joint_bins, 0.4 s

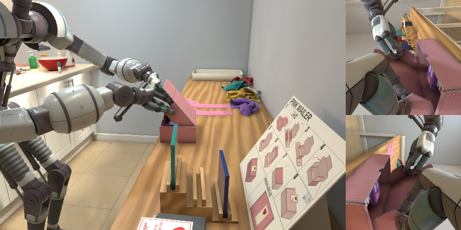R joints 60 46 -51 111 60 -22 -67, 755 -52 149, 85 22 -47, -14 97 19, 0, tips 21 40 152, 29 57 153, 6 60 154. L joints 53 54 -47 116 38 -20 -43, 739 145 149, 88 -6 -47, -4 98 -19, 0, tips 21 -39 152, 29 -58 153, 6 -59 153. Torso joints 480. Base. Camera 934 -1098 476, -15 94 -32, 99 16 -1

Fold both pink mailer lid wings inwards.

108 131 114 120 102 200 95 0 129 128 128 128 128 128 128 128 128 75 104 161 119 63 174 108 0 128 128 128 128 128 128 128 128 128 128 128 128 128
